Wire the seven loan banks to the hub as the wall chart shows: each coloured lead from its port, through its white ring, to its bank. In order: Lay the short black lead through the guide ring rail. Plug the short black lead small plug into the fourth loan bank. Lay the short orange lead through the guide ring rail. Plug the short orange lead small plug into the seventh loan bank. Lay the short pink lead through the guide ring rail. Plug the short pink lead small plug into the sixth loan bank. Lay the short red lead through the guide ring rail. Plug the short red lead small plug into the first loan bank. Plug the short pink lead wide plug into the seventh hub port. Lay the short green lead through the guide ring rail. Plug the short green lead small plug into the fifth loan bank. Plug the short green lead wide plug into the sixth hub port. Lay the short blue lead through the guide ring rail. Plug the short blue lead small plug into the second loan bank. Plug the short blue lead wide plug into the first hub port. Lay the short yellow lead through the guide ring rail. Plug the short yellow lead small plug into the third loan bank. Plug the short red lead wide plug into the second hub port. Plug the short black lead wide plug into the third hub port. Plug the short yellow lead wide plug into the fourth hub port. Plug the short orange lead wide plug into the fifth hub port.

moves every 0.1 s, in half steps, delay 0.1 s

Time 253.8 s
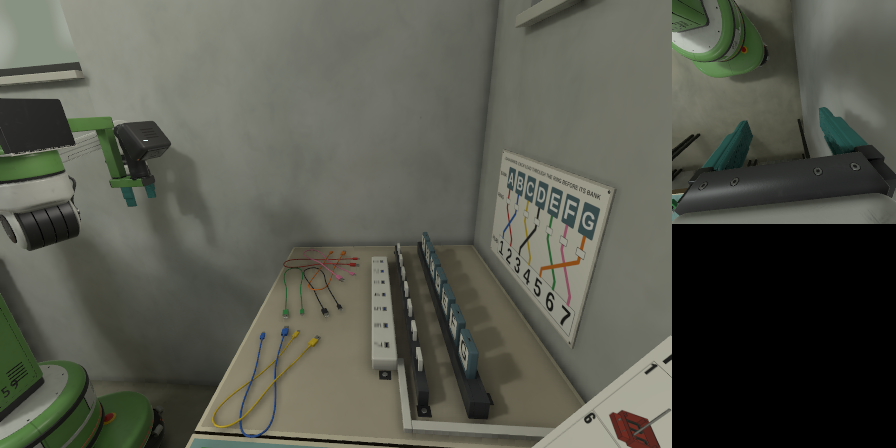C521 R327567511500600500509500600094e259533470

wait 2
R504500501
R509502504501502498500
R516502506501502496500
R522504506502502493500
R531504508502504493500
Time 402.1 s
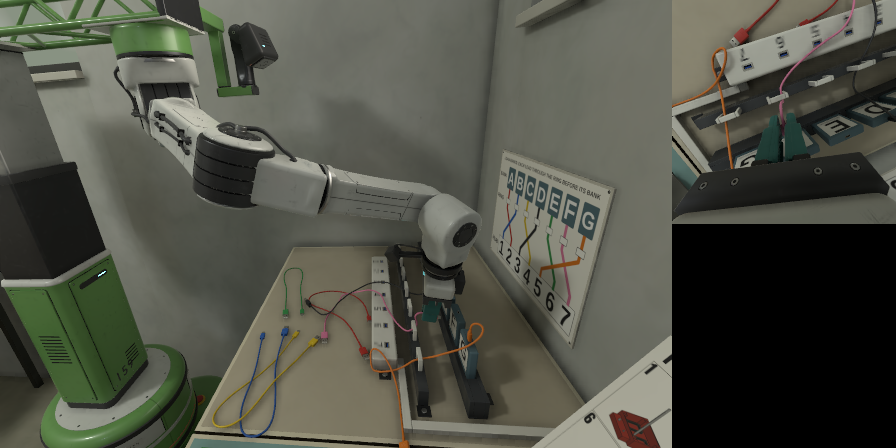C521 R543603382494597524518477596010e466516356

R503476495494428510500e549482539
R506482492492428510500e553484544
R508488490488428511500e547486546
R510490489487428512500e543488547
R512490489484430508500e535488539
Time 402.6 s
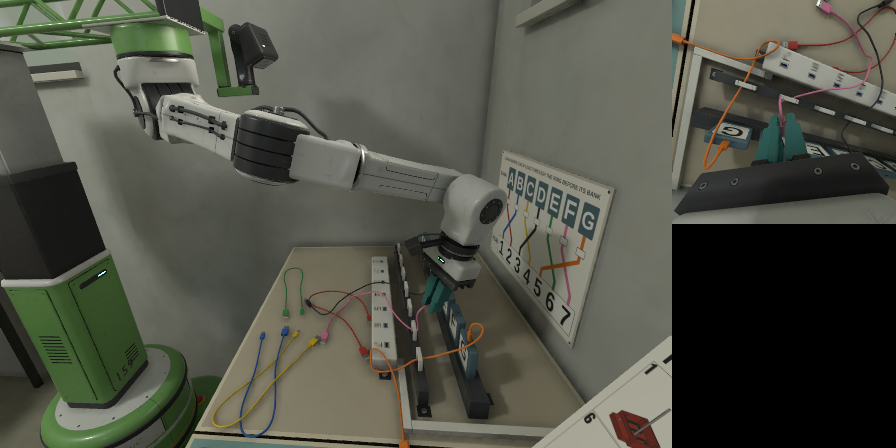C521 R544597381473596505451482586010e480511368

R512492491483430506500e526486530
R513494493483430504500e520486522
R515492494484428502500e514480513
R515490496484428500500
R514492498483430498500
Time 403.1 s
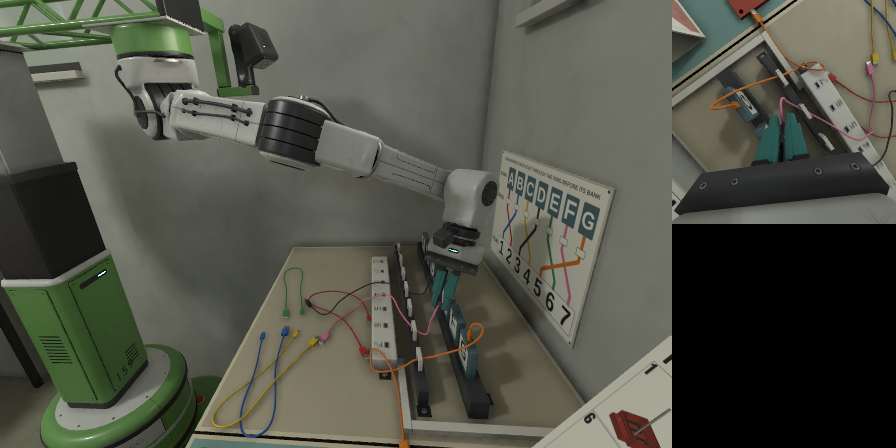C521 R547595378475593473410488541010e485507373

R514494498483430496500
R515492500484430494500e489472482
R515492502485430491500
R513492503487430489500
R513494503486430487500
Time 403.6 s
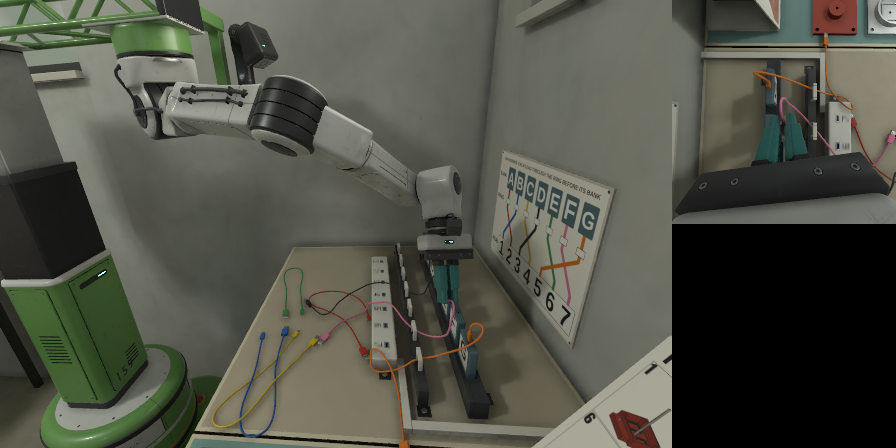C521 R551593379505588452402495480010e482501368

R514494507486430485500
R517496508487432481500e455512454
R518498508489434474500e438542444
R520500507492436469500e424554439
R521500509493436465500e413568442
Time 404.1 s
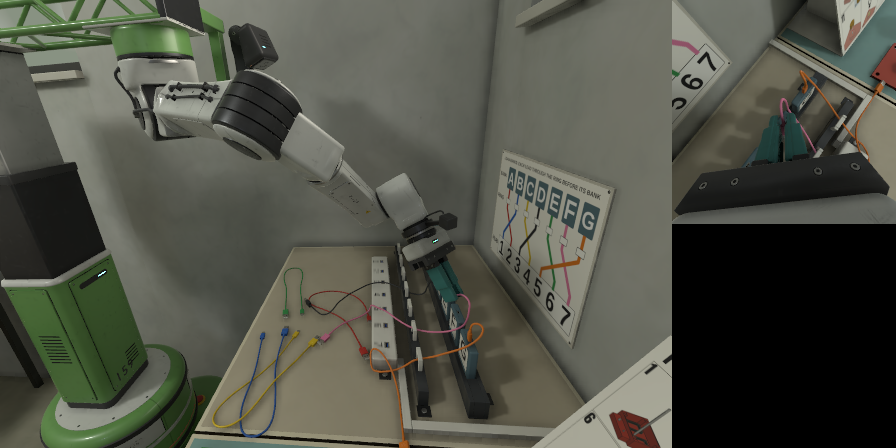C521 R556592380548577458431503427010e469505356

R520504507496436462500e402586447
R520504505500438461500
R513514503503446464500
R505526503505458472500
R500528500504476484500
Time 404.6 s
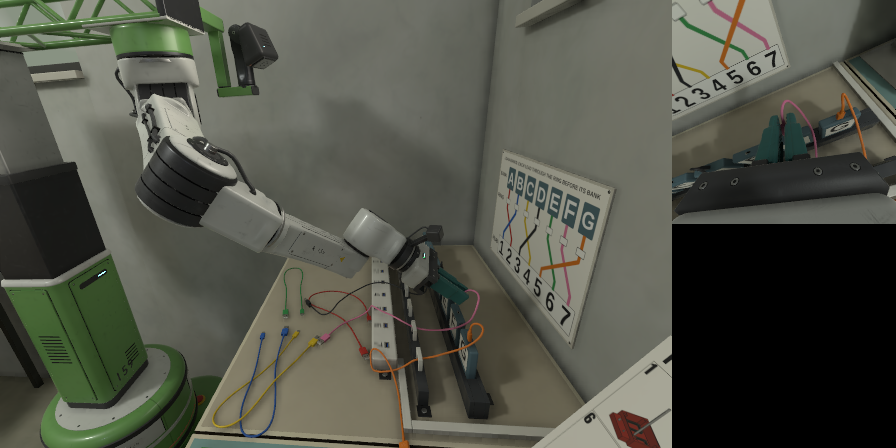C521 R560594382581558489476514404010e450521347

R501520498
R501510498
hold
hold
hold
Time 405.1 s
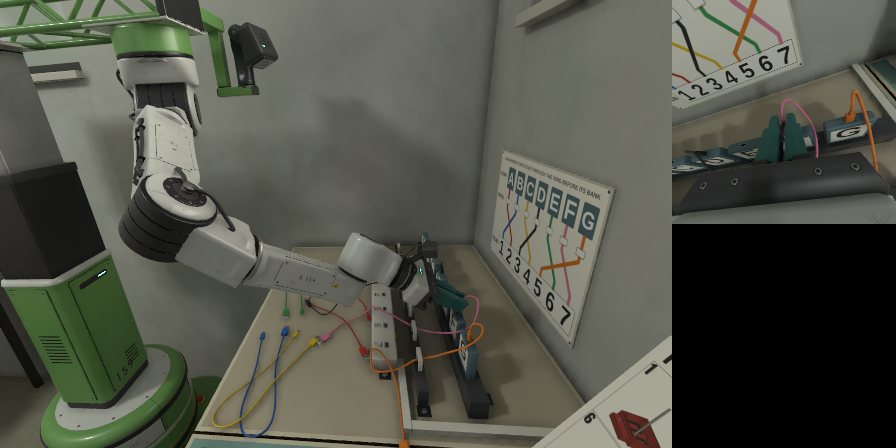C521 R560598383586552499488517402010e443531348

hold
R505504495
R507504494
R509504494
R510504491
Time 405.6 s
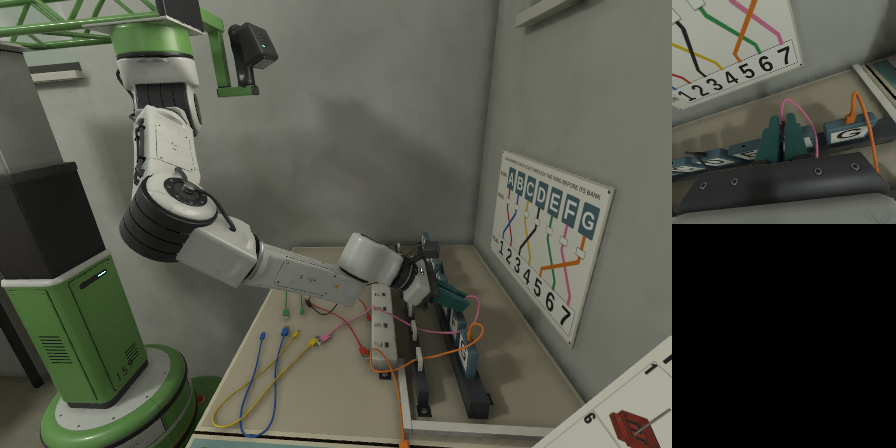C521 R560597382585552499488518402010e444531348

R507504488
R505504486
R499502490
hold
hold
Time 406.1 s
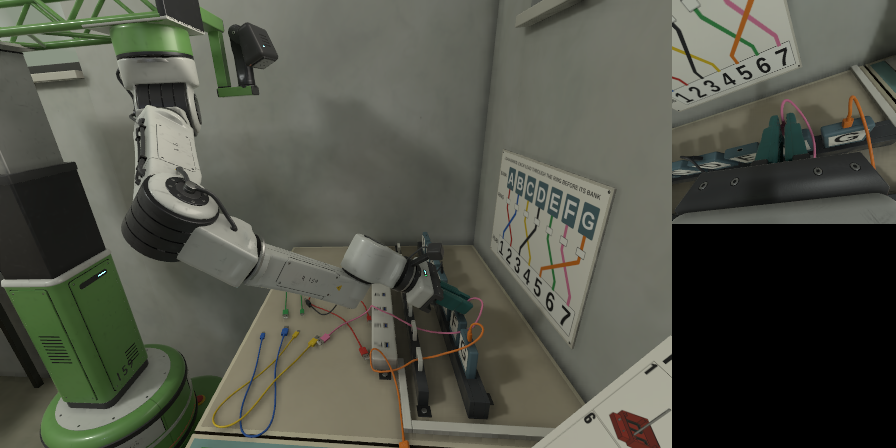C521 R561598381585552499488518402010e443531348

R501502496
hold
R501502496500500500500
R501504498500496500500
R501504498498498499500
R501504498495508495500
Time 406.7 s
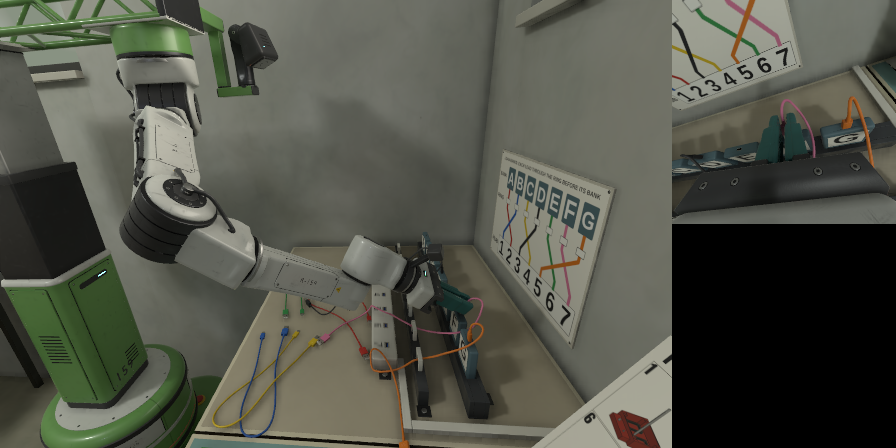C521 R561598381586551501490518402010e443532348

R500504498491508488500
R500504500487498481500
R498504500483494475500
R496506501481500474500
R496508501481502476500
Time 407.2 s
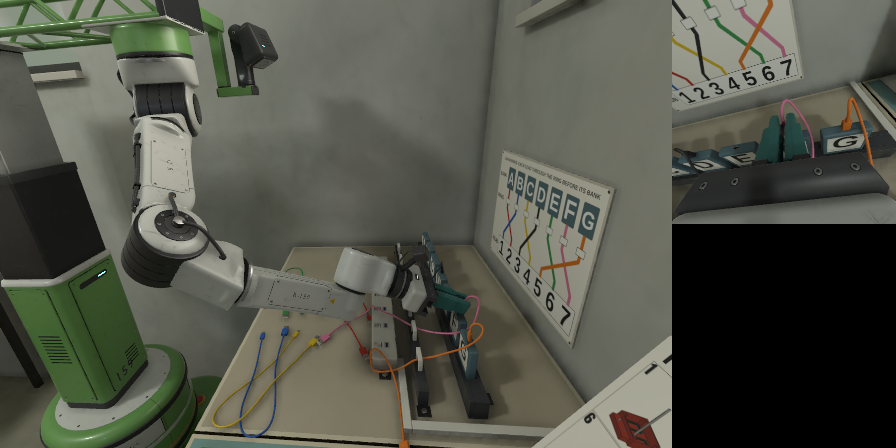C521 R560597381594535494491507401010e435547354

R496510501484500479500
R498510500490498486500
hold
hold
hold
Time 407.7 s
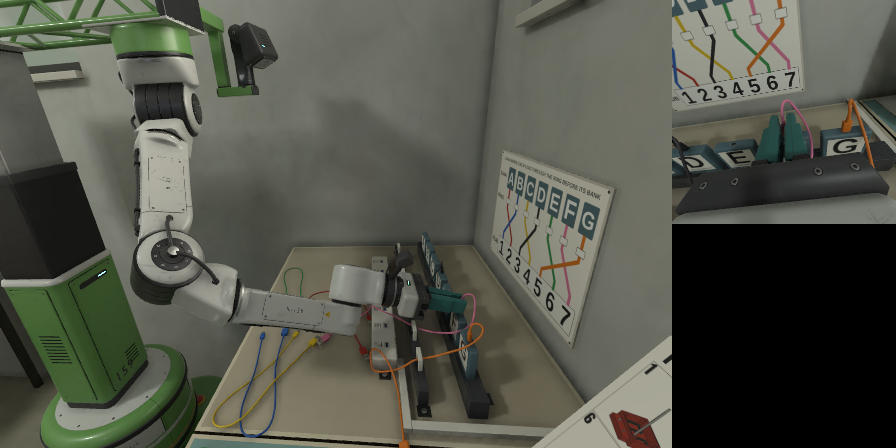C521 R560598382597523493493500400010e430555359

R500512498
R500514500
R500516500
R500518500
R500518500
R498516500
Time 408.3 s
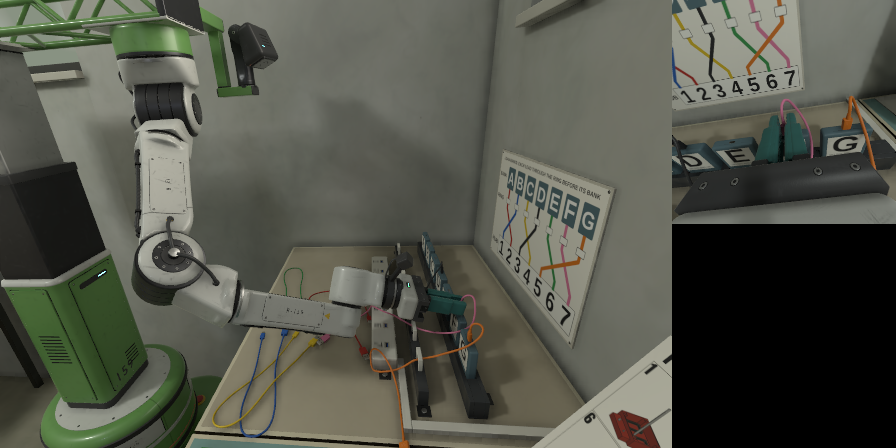C521 R560599382597522493493500400010e430556359

hold
hold
R500510500
R500504500
R500502500
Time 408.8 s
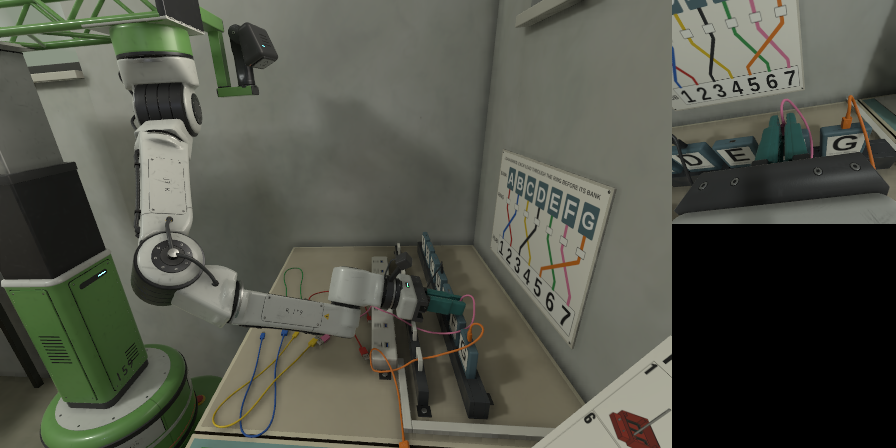C521 R559599382597523493493500400010e430556359

hold
hold
R502502500500500502510
hold
R500502500
hold
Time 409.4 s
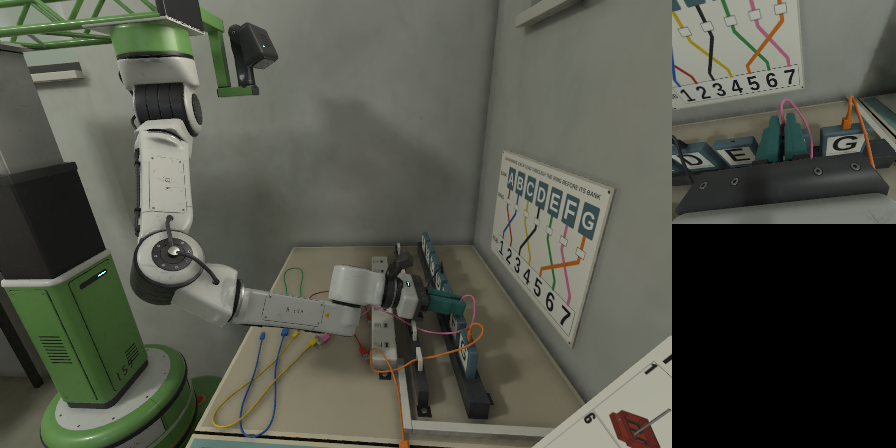C521 R560599382597524493493500400010e430555359

hold
hold
hold
hold
R462496504500500502500
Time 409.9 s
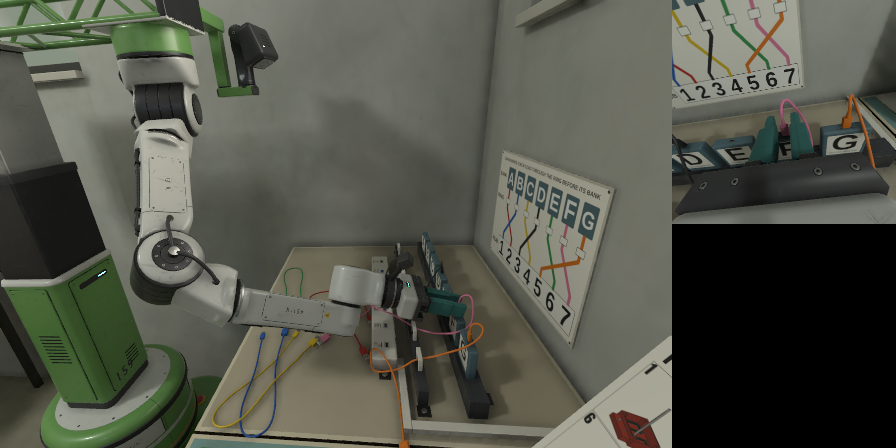C521 R559599382597524493493500400020e430555359

R423492507501500506500
R411488506501500518500
R418490509503498534500
R422492510504498547500
R426494517502496555500
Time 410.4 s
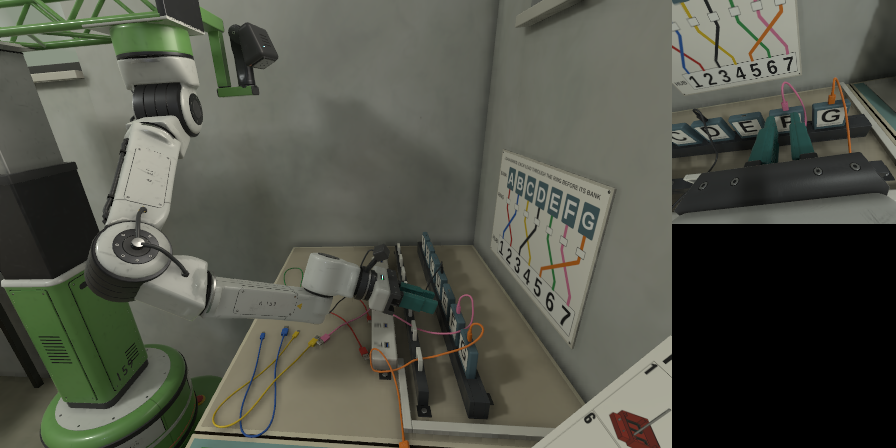C521 R541597384591541494494501400020e423538346

R430496524502496564500
R436498533501494570500
R444498539501492574500
R454500545500492572500
R458498546499492568500
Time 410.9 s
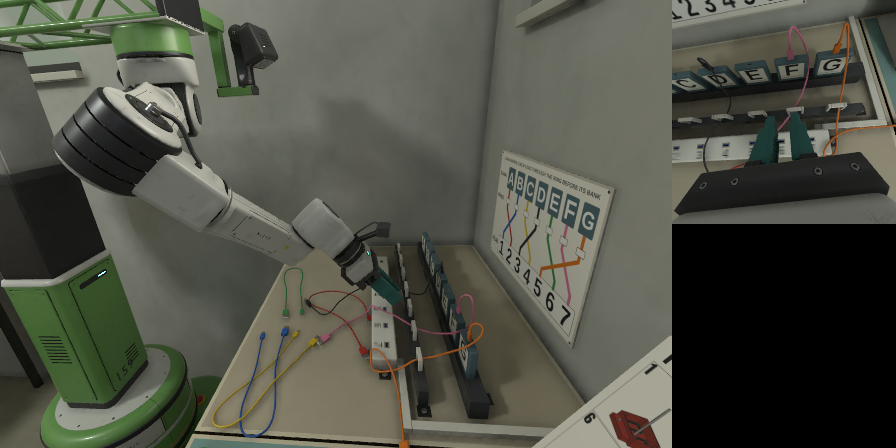C521 R525597392554584500499500400020e451491344

R457498548498492563500e635356614
R448498561497490559500e612394616
R437502574495486553500e591438605
R423506586495482538500e550496551
R417510594497480521500e515556496
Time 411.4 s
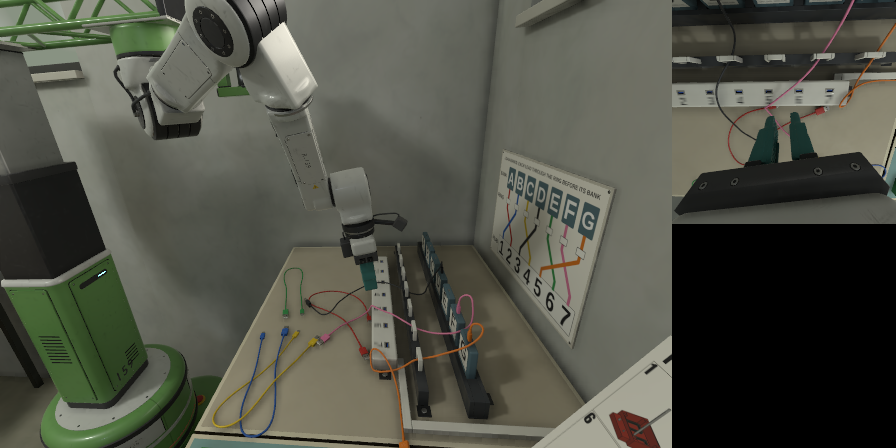C521 R511597407507600500509500400020e476471367

R413514595499480511500e491604459
R417514594501480504500e486626460
R420516591500482500500e502612485
R425518585500484498500e523586519
R431526578500486500500
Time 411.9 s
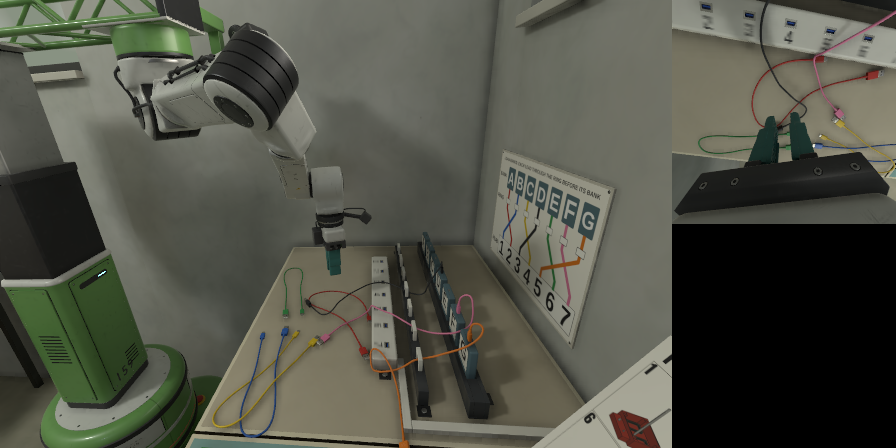C521 R492601429500600500525500403020e475493361

R439532567500490502500
R461520543500494500500
R484510517
hold
R500500500
